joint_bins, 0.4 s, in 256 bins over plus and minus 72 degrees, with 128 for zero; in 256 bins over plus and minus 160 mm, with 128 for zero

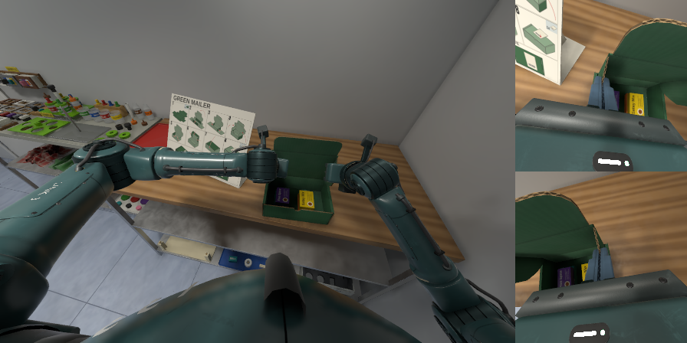R joints 25 27 -28 123 8 -90 39, 518 -192 178, 75 -4 -66, -5 -100 -1, 2. L joints 75 22 -89 108 27 -83 83, 530 14 177, 75 -7 -66, -11 -99 -2, 2. Torso joints 442. Base. Head 6 44. Camera 110 9 554, 72 7 -69, 10 -99 0

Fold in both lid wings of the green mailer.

108 130 120 135 92 151 148 0 120 125 114 135 91 118 152 0 129 128 128 128 128 128
